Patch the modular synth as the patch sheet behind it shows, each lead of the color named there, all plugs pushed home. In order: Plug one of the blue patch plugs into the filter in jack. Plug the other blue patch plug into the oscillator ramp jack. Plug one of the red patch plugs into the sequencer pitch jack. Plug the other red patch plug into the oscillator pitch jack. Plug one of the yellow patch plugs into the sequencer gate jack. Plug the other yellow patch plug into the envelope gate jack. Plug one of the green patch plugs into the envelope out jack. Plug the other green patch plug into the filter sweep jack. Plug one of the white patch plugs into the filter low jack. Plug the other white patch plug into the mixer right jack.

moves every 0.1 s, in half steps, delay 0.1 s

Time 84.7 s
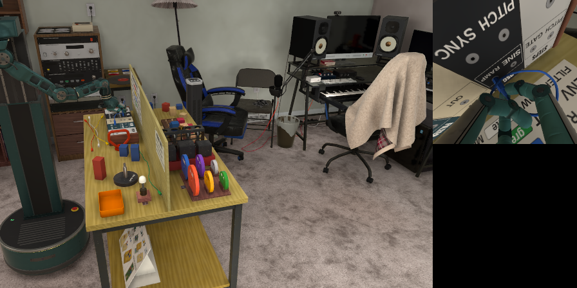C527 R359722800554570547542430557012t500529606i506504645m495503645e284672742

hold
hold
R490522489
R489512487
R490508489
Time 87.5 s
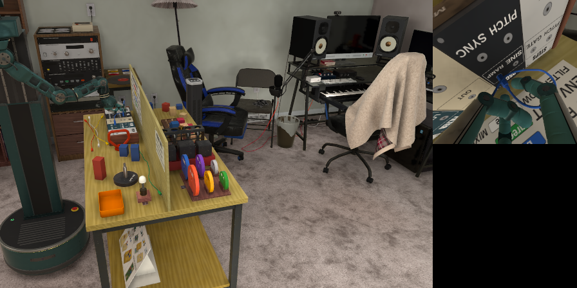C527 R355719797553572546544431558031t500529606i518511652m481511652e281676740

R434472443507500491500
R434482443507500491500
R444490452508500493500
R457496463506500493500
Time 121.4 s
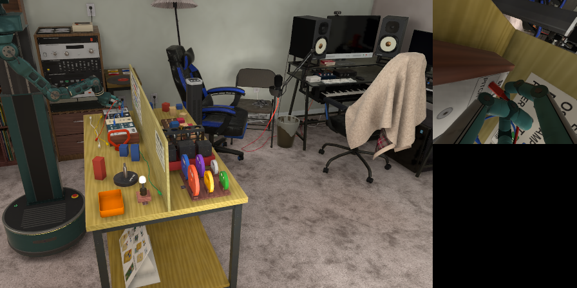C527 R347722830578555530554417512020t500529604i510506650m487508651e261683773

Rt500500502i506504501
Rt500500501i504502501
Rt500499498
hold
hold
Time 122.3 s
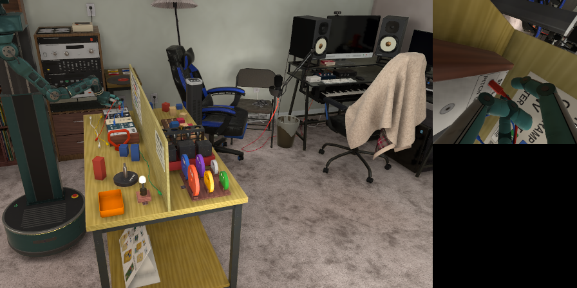C527 R345720830578555530554417512031t500528603i518511653m481511653e260683773

R428466473t500501502
R423472471
R423480471t500500502
R435486475t500500501
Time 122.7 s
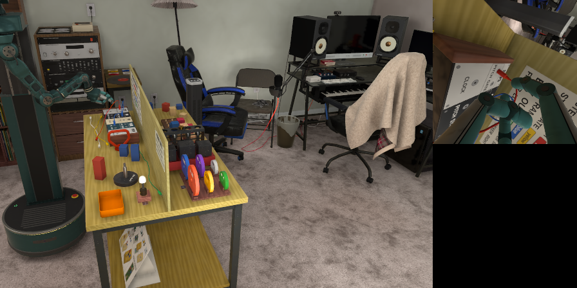C527 R330714824578555530554417512032t500530606i518511653m481511653e251689767

R448492481
R471496489
hold
hold
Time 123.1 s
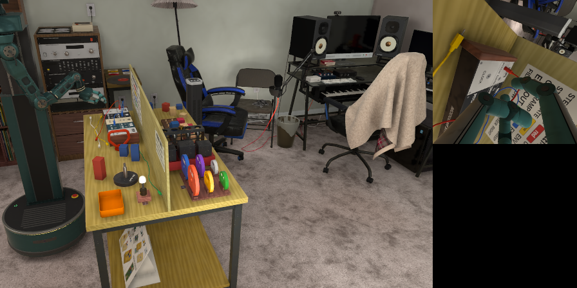C527 R321712821578555530554417512032t500530607i518511653m481511653e244693763

hold
hold
R503504478493494498500
R507508455484486497500
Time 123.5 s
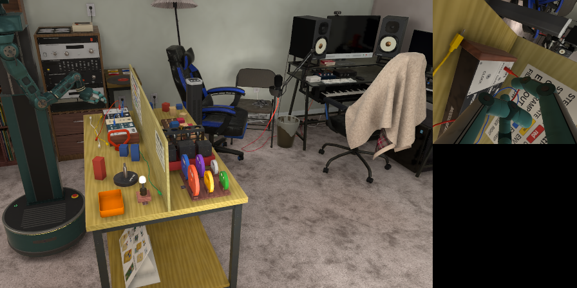C527 R321712821578555530554417512032t500530606i518511653m481511653e244693763

R511512436478480497500
R511514430474478499500
R510518428471476498500
R506520430470476500500
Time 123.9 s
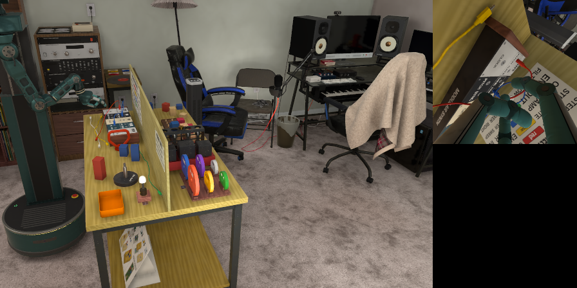C527 R323715808574559532549420533032t500529607i518511653m481511653e242694758

R505520432470476500500
R503518433469476503500
R502520435469478503500
R501520438469478503500
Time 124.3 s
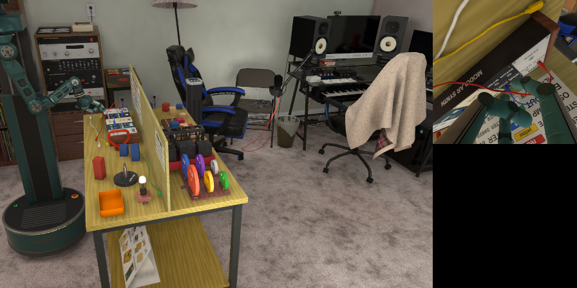C527 R324719793568566531542430557032t500530606i518511653m481511653e241695754

R500520441468478505500
R500518442468480505500
R501516444469482507500
R500514447467482508500
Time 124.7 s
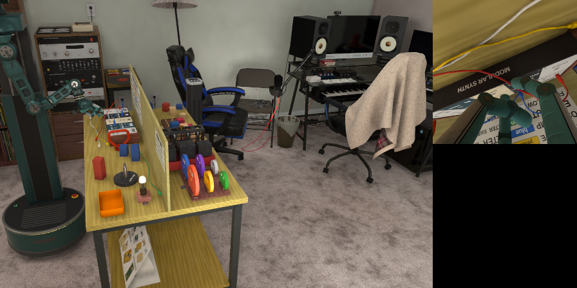C527 R324723781562575526534446577032t500530606i518511653m481511653e240696752

R501510451467482508500
R500508453467484508500
R501506457467484510500
R502502459466484510500
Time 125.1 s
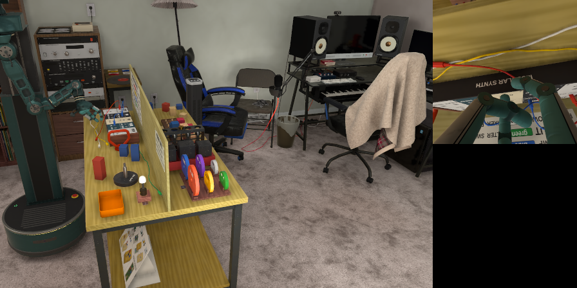C527 R324726771554583515526467591032t500530606i518511653m481511653e241695751

R506498464466486510500
R505496468466486512500
R506496470467488514500
R505494473467488514500
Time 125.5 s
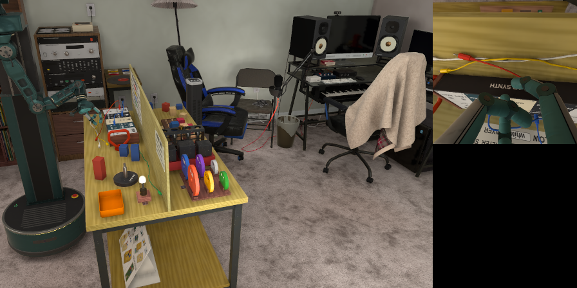C527 R325726763546589499517492598032t500530606i518511653m481511653e245694753

R506492475468488516500
R507490478468490516500
R508492480468490518500
R508494482468490518500
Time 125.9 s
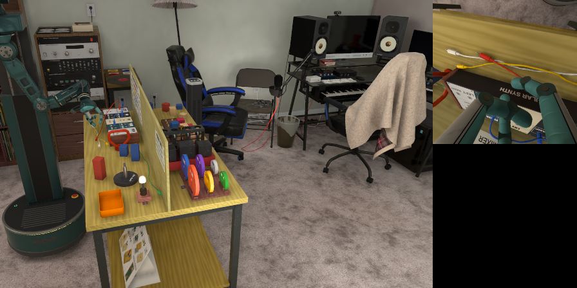C527 R326724757536591482509516598032t500530607i518511653m481511653e249693756

R508498482469492520500
R509500484469492520500
R507504485470494522500
R506508487470494524500
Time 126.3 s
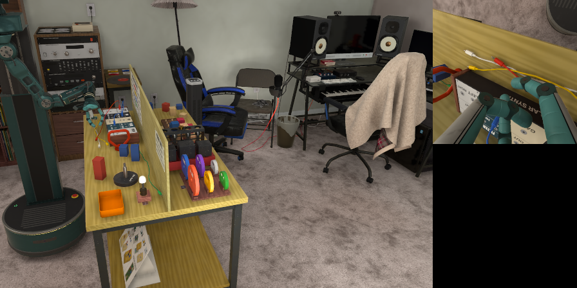C527 R327724753525590463498538592032t500530606i518511653m481511653e255690759

R506512487473496520500
R505516490477496519500
R503518490482498515500
R504516492485498512500
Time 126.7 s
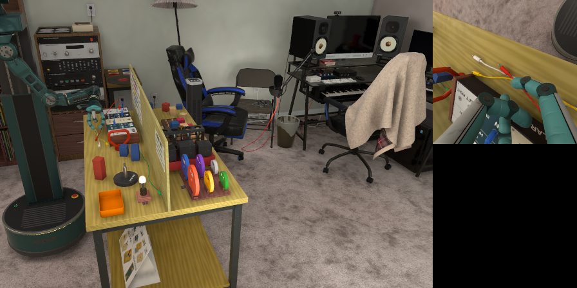C527 R328726750513584447489554584032t500529607i518511653m481511653e260687763

hold
hold
R498500501500500500500
hold
hold
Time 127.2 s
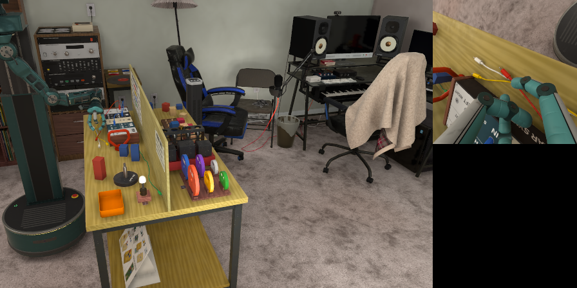C527 R328728749510582443486558581032t500530606i518511653m481511653e262685764

R503510480497502499500
R505520462494504500500
R504526458491504499500
R505526466491504499500
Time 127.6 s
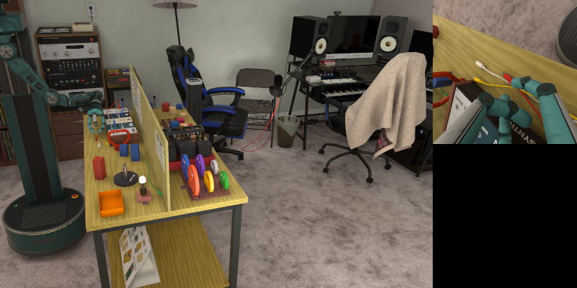C527 R329731744509580441488560579032t500530606i518511653m481511653e263685763

R504526475493504498500
R502524482493502498500
R498520490
R495516493
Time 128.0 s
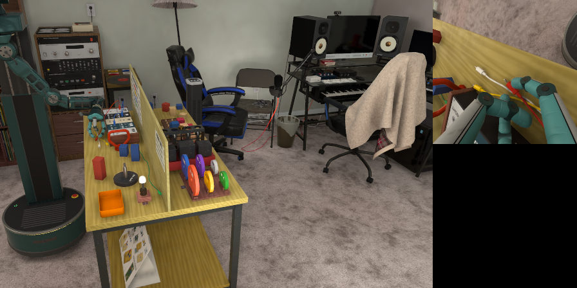C527 R329736739508577436490564576032t500530607i518511653m481511653e265684762

R488510496
R482504498
R477500500
R475502501
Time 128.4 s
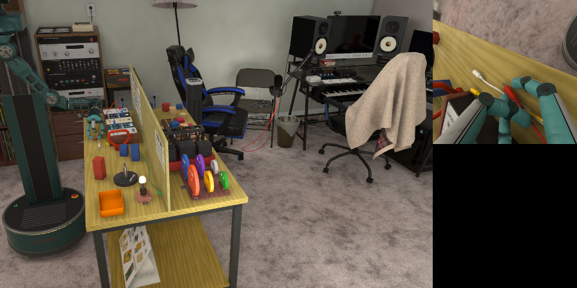C527 R327737739509577436490564576032t500530606i518511653m481511653e263686762

R474504505
R477504506
R487502505
R494502502
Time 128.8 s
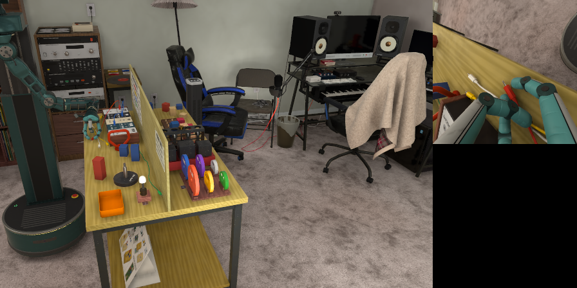C527 R322738739509577436490564576032t500529607i518511653m481511653e259688760

hold
hold
hold
R503500503507508502500
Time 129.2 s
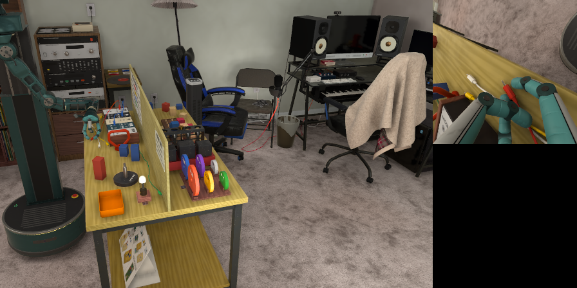C527 R322738740509577436490564576032t500530606i518511653m481511653e258688760

R505500507513516502500
R507502508515518501500
R506506504513516502500
R503504503509510501500
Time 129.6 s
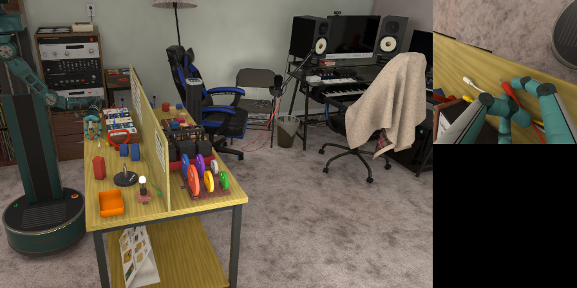C527 R322739741502582442497558581031t500530606i518510652m482510652e262686761

Ri502501500
Ri503502501m496502501
R500504500500500500500i504503501m495503501
Ri505503502m494504502
Ri506503502m493504502
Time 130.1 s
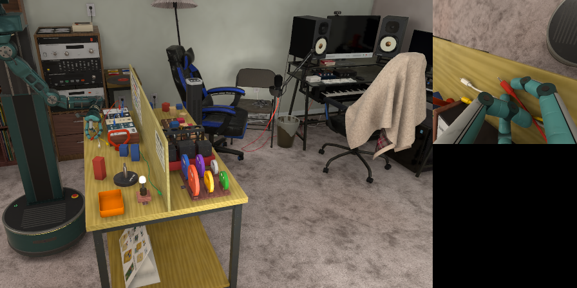C527 R323739741500583444500556583030t500530606i518510652m482510652e264685761

Ri507504503m493504503
Ri491495498m509495498
Ri489494497m511494497
hold
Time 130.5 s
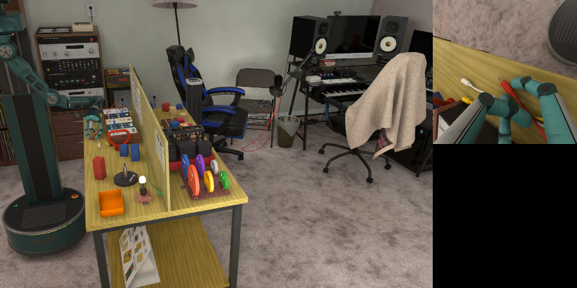C527 R323739741500583444500556583031t500530606i518510652m482510652e264685761

R499500498
hold
hold
Rt500500499
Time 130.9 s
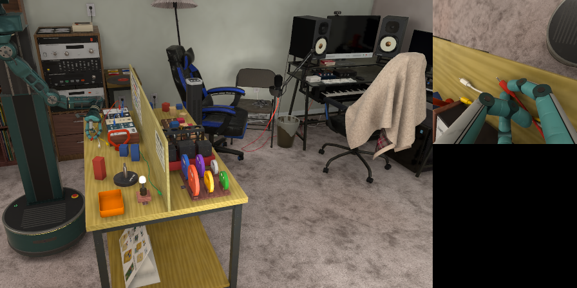C527 R322739741500583444500556583022t500530607i512507651m488507651e264685761

Rt500499498
hold
Rt500500499
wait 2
Rt500500502i487492492m513492492
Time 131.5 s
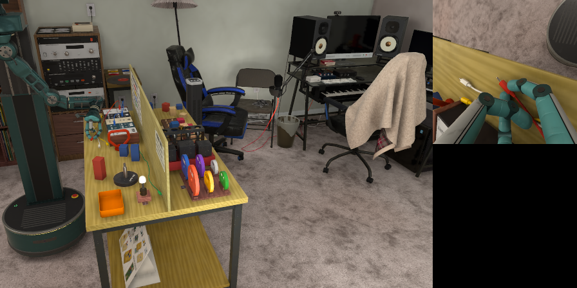C527 R322739741500583444500556583022t500529605i512507651m488507651e264685761

Rt500500501
Rt500499498
hold
hold
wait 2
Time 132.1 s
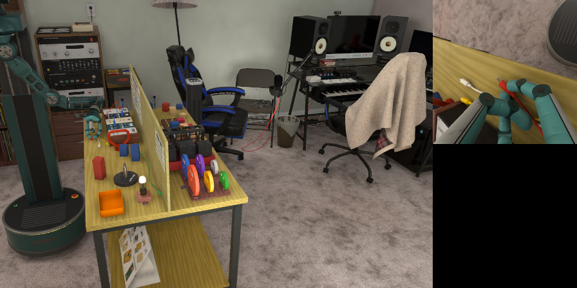C527 R322739741500583444500556583020t500528603i511506650m489507650e264685761

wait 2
R500476500
R500456500502500499500
R499460503514502491500
R500480506526502484500
